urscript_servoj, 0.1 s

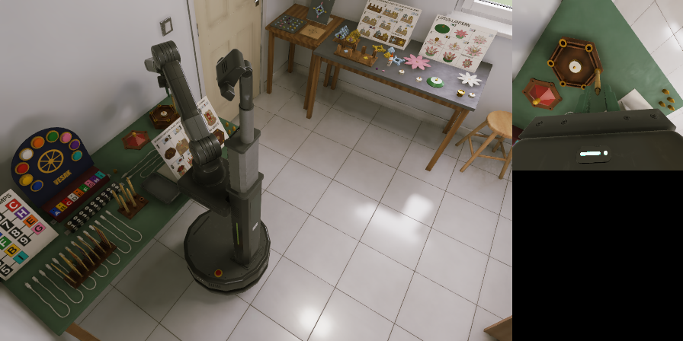R joints 25 50 68 0 62 16, 569 -311 202, 0 0 -100, -66 -75 0, 24. Torso joints 506. Base. Camera -686 750 1469, 33 -53 -78, -84 -54 1
servoj([0.4380, 0.8721, 1.1909, -0.0009, 1.0773, 0.2805])
rq_move(200)
set_torso([0.506])
set_base([0.000, 0.000, 0.0000])

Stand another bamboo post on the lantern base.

servoj([0.4216, 0.8080, 1.2023, -0.0006, 1.1309, 0.2964])
rq_move(193)
set_base([0.000, 0.000, -0.0001])
